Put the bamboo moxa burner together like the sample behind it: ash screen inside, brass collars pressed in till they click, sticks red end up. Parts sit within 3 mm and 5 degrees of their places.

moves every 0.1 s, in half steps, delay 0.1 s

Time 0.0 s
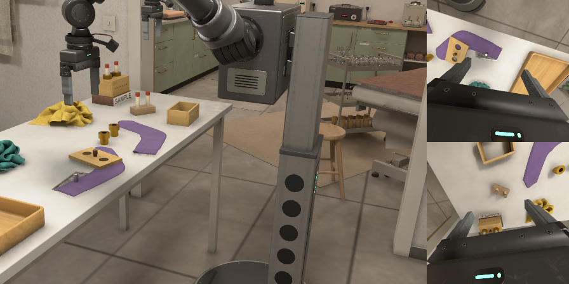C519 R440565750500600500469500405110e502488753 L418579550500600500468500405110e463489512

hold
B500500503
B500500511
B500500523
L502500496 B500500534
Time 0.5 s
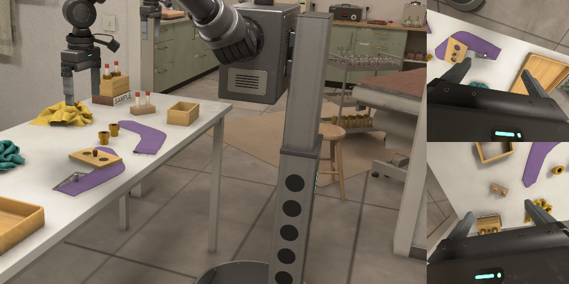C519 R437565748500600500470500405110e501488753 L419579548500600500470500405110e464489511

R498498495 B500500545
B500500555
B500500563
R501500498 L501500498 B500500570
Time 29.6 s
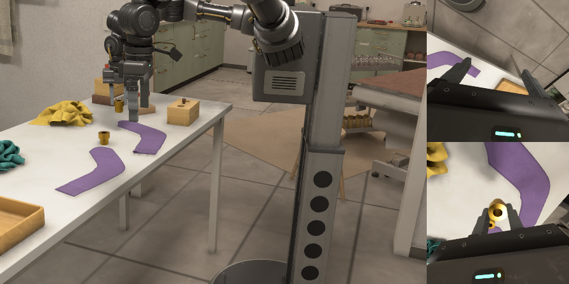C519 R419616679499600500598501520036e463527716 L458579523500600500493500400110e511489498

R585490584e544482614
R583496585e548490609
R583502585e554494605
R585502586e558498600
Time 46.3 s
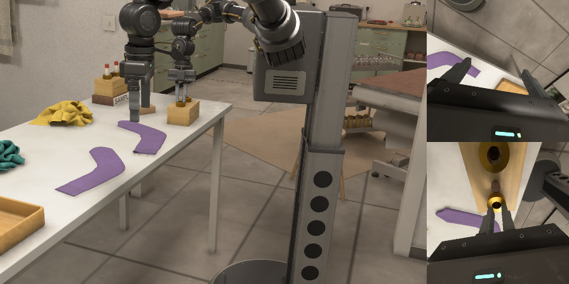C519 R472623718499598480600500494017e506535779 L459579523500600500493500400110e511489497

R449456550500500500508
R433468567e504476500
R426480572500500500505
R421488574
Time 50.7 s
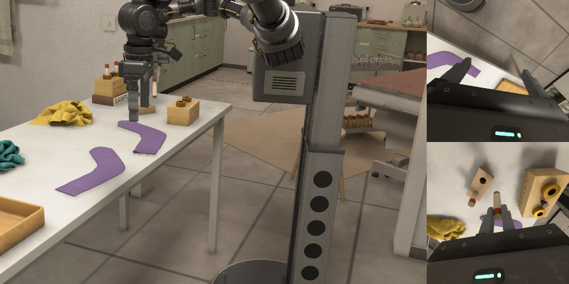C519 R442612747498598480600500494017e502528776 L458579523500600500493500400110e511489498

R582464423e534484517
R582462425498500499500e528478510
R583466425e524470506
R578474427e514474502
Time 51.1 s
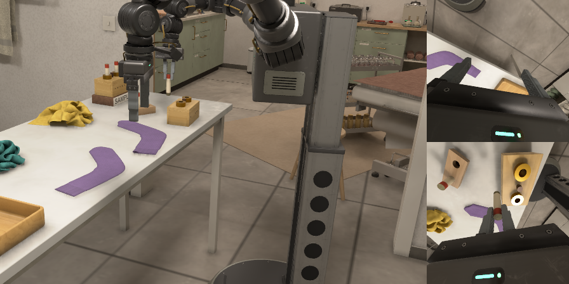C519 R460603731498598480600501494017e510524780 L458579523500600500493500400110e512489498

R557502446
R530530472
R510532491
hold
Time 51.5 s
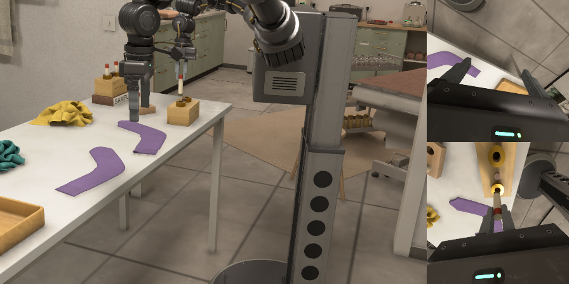C519 R472603720498598480600501494017e511522780 L459579523500600500493500400110e512489498

hold
hold
hold
hold
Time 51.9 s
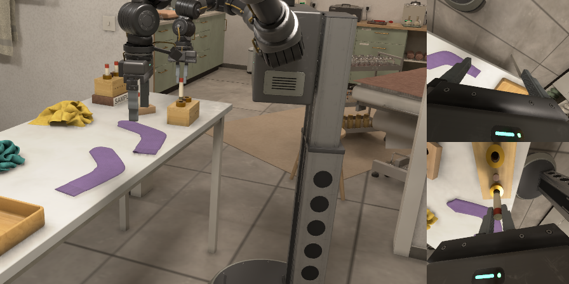C519 R472605720499598479600500494017e511524781 L458579524500600500493500400110e512489498

R498508499
R500516500
R500522500
R502520501
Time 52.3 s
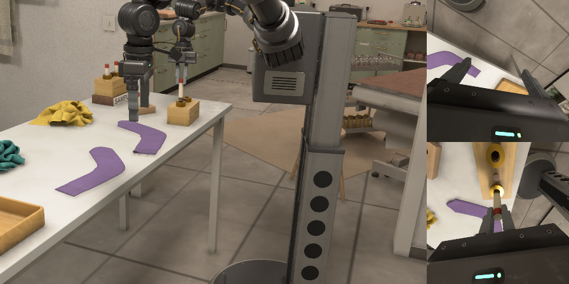C519 R472606720499598479600500494017e510524780 L458579523500600500493500400110e512489498

R500512500
hold
hold
hold
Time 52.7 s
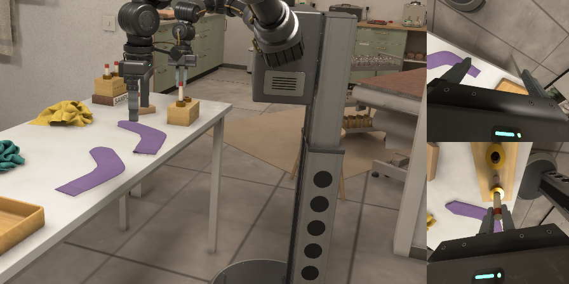C519 R472609720499598479600500494017e510526781 L458579523500600500493500400110e512489498

R501516498
R500534500
R500544500
R500540500
R500526500
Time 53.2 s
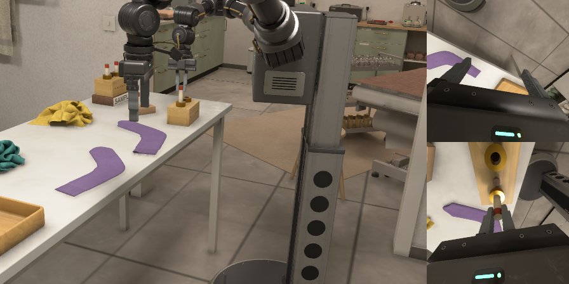C519 R472614720499598479600500494017e509529780 L458579523500600500493500400110e512489498

R502512501500500500515
hold
hold
hold
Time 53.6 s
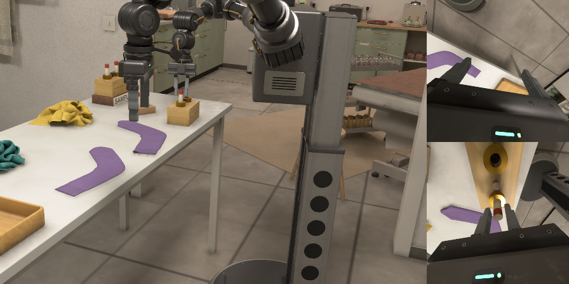C519 R472618720499598479600500494032e508531780 L458579523500600500493500400110e512489498

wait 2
R500470500e504480500
R495444502e506464496
R468440518504500500500
R439460534507500499503
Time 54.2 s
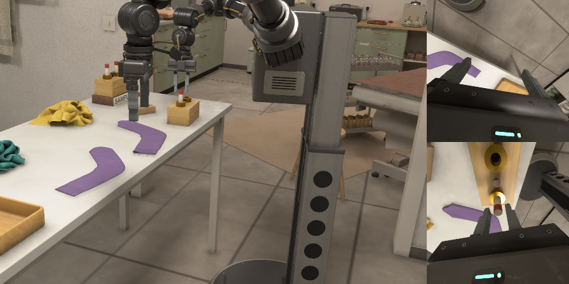C519 R472614720499598479600500494032e509527780 L458579524500600500493500400110e511489498

R415484550512500499500
R403504555512500499500
R400512558513500499500
R402512557513500499500e442490454
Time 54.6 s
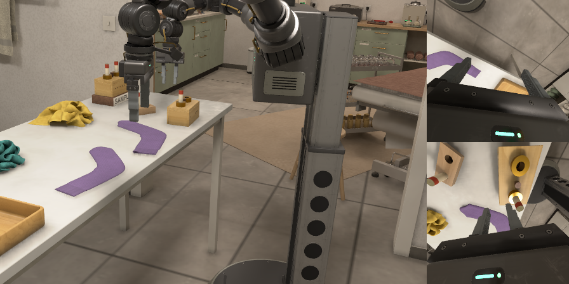C519 R457608728500599485600500494035e503524776 L458579523500600500493500400110e512489498

R402512557513500501500e441488450
R402512557513500501503e437494444
R402514559515500500500
R408520555515500500500
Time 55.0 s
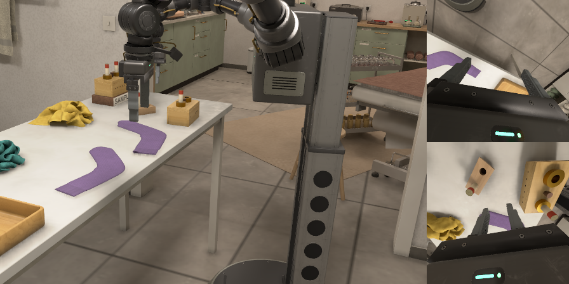C519 R438610739500600493600499494038e492522766 L459579523500600500493500400110e512489498

R437534538
R467542520
R490532509
hold
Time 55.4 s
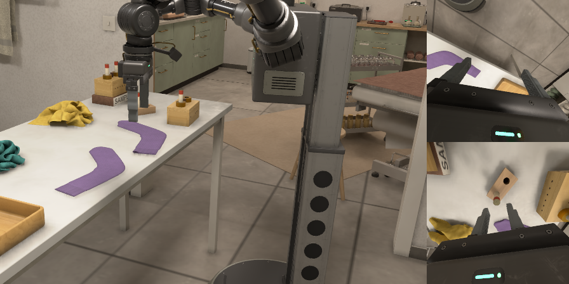C519 R424616747501600499600499494038e482526756 L458579523500600500493500400110e512489498

hold
R500500500502500501500
R500500500
hold
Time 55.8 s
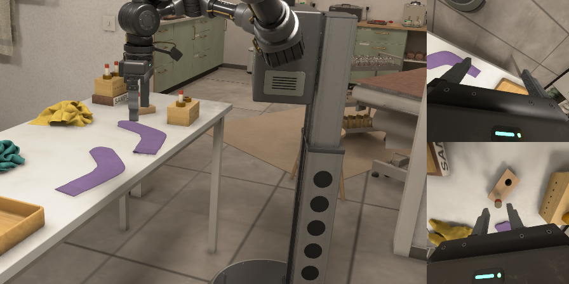C519 R424617747500600500600500494038e481527756 L458579524500600500493500400110e512489498

R502514501
R502538501
R503556499
R500560500
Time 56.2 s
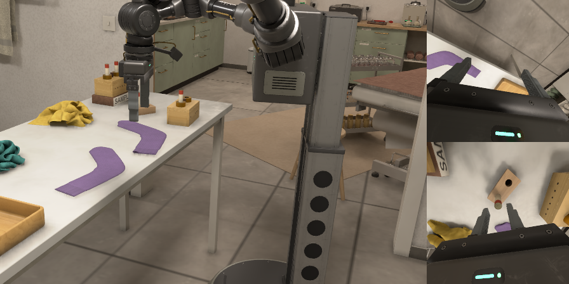C519 R424620747500600500600500494038e481529756 L459579523500600500493500400110e512489498

R500546500
R500524500
hold
hold
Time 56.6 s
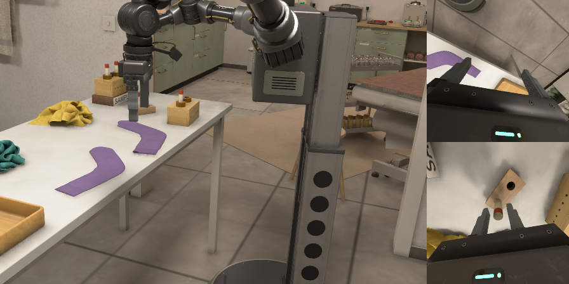C519 R424630747500600500600500494038e480535755 L458579524500600500493500400110e512489498

R500500500500500500475
R500500500
hold
hold
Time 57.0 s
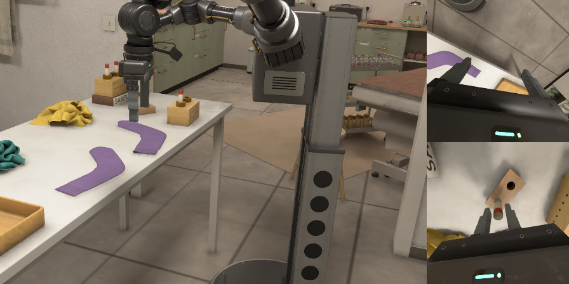C519 R424630747500600500600500494024e480535755 L458579523500600500493500400110e512489498

hold
hold
R500500500500500500493
R500500500500500500504
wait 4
R500468500
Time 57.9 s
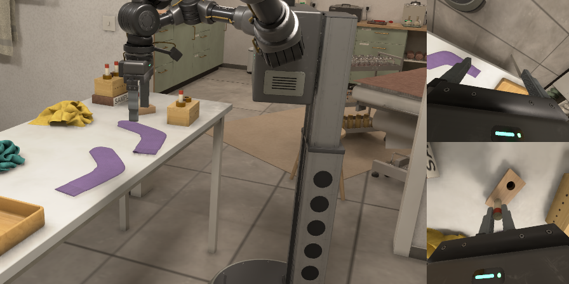C519 R424630747500600500600500494017e480535755 L458579523500600500493500400110e512489498

R504438500
R528418497
R559422491e549442543
R586436488
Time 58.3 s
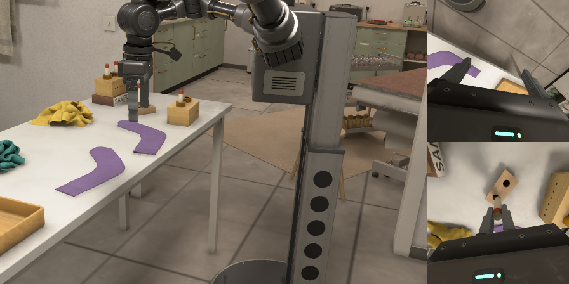C519 R426620747500600500600500494017e482529758 L458579523500600500493500400110e512489498

R603452485
R612464484
R613464482e577472554
R613464482e575466544
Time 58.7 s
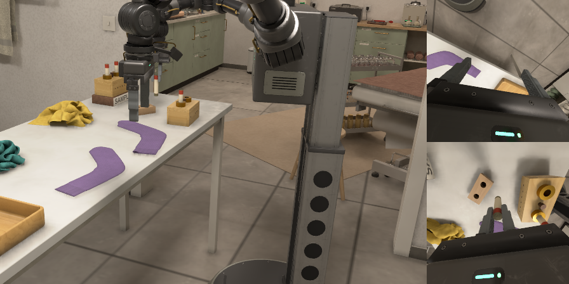C519 R447609744499600500600501494017e496521770 L458579524500600500493500400110e512489498

R616464481e574472540
R616466481e573486539
R608474484e567488532
R577502488e542492519
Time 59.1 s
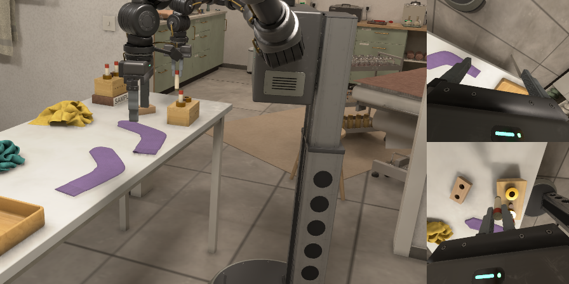C519 R469601741499600500600501494017e511517779 L458579523500600500493500400110e512489498

R543530493e516504509
R514530498e497508501
R503516499
hold
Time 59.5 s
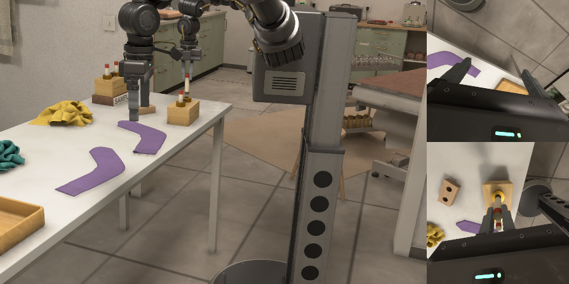C519 R477605740500600500600500494017e516517781 L458579523500600500493500400110e512489498

hold
hold
hold
R500508500
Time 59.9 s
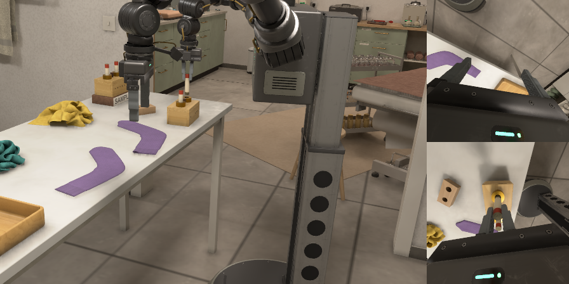C519 R477605740500600500600500494017e516517782 L459579523500600500493500400110e512489498

R501516498
R501522498
R501520498
R500512500
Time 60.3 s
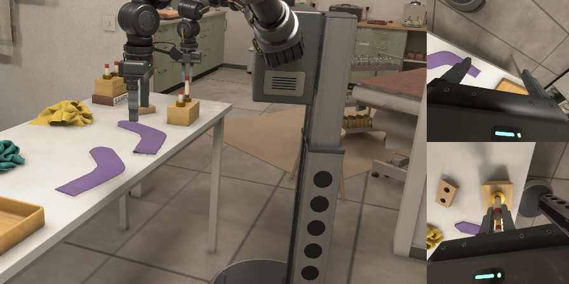C519 R477608740500600500600500494017e515518782 L458579523500600500493500400110e512489498

hold
hold
R502518501
R500534500
R500544500
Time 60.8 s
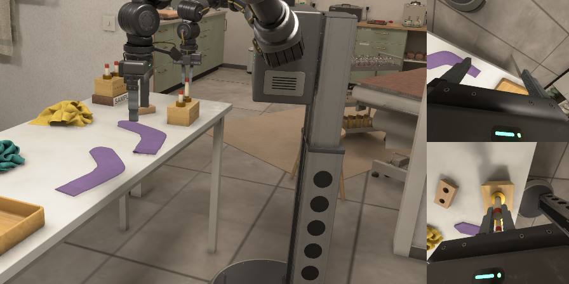C519 R477609740500600500600500494017e515519782 L458579523500600500493500400110e512489498

R500538500
R500526500
R500512500499500502515
hold
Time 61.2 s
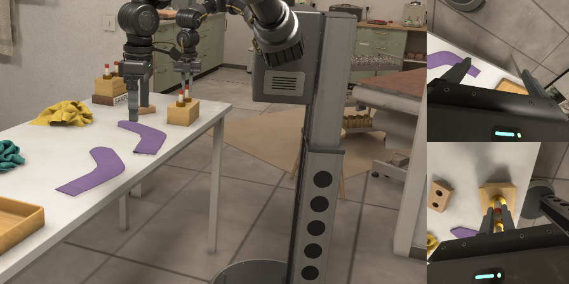C519 R477617740501600500600499494017e513523782 L458579524500600500493500400110e512489498

hold
hold
hold
hold
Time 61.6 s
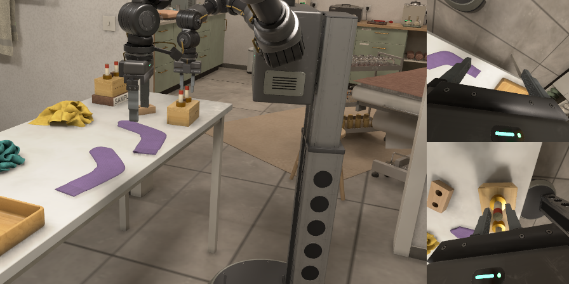C519 R477618740500600500600500494032e513524782 L458579523500600500493500400110e512489498

hold
hold
R500474500
R502446501e515470500
R505420504e526456501
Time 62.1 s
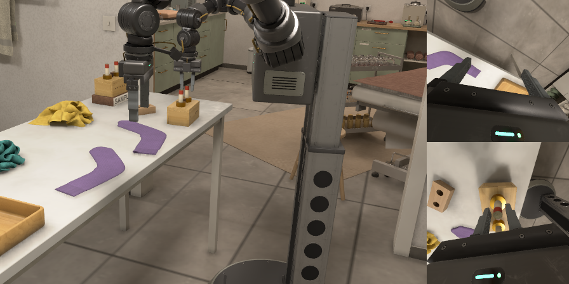C519 R477615740500600500600500494032e513523782 L458579524500600500493500400110e512489498

R511410514500500500526
R524418535
R538436552501500498538
R539460555
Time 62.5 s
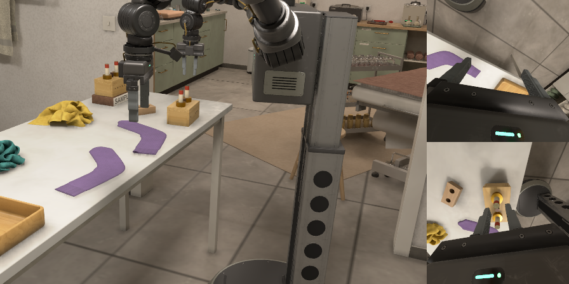C519 R480599744499600500600501494039e522516784 L458579523500600500493500400110e512489498

R532478547e553498515
R518490528
hold
hold
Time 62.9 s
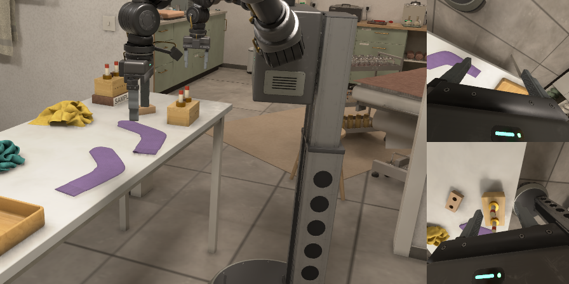C519 R486595752500600500600500494070e533517788 L459579524500600500493500400110e512489498

hold
hold
hold
hold
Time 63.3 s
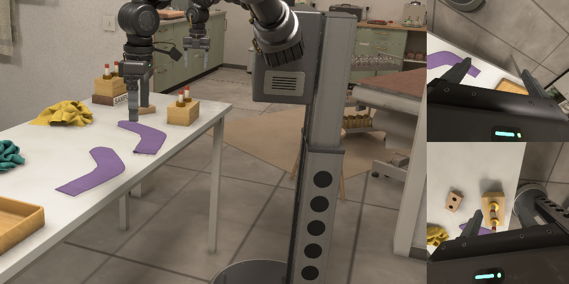C519 R486595752500600500600500494070e533516788 L458579524500600500493500400110e512489498

hold
hold
hold
hold
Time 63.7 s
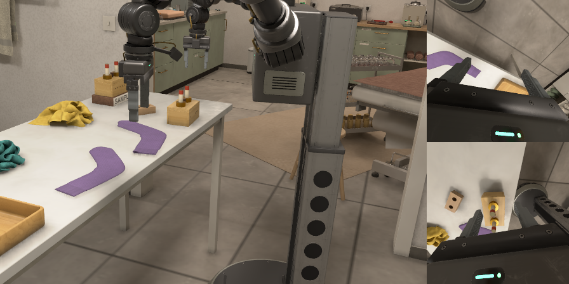C519 R486595752500600500600500494070e533516788 L458579523500600500493500400110e512489498

hold
hold
hold
hold
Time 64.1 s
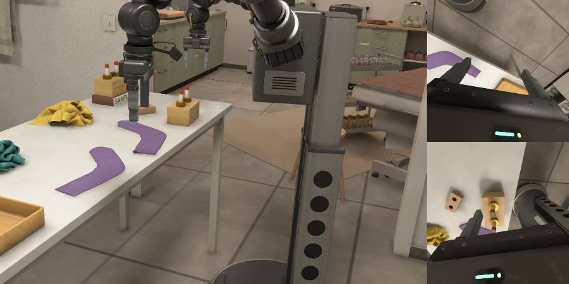C519 R486595752500600500600500494070e533516788 L458579524500600500493500400110e512489498

hold
hold
